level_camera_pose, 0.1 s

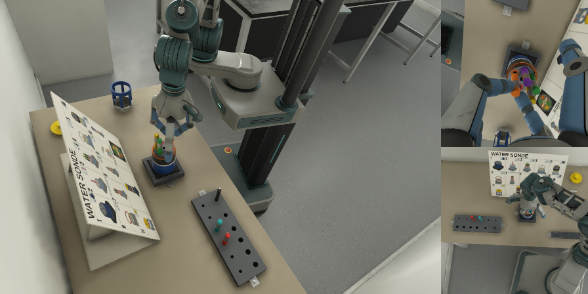R -45 618 564, 0 100 1, -100 0 -2, 9, tips 0 -14 156, 97 0 156, 0 14 157, -97 0 156. Camera 819, 13 76 64, 99 -16 0
R489655391500600501400500498009t500500500i500500500m500500500r500500500

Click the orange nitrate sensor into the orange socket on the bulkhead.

R489656391500600501400500498000t500507496i501500500m500488494
